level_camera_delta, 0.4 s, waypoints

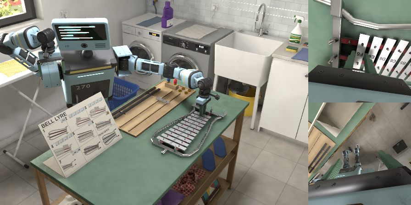R -560 759 1591, 0 100 0, -93 0 -36, 110. L 311 1099 1708, 0 100 0, -59 0 -80, 27. Base. Camera 1145, 0 51 86, 100 0 0

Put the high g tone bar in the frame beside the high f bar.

R500500501500500500500 L491471506500501501500 B500500500
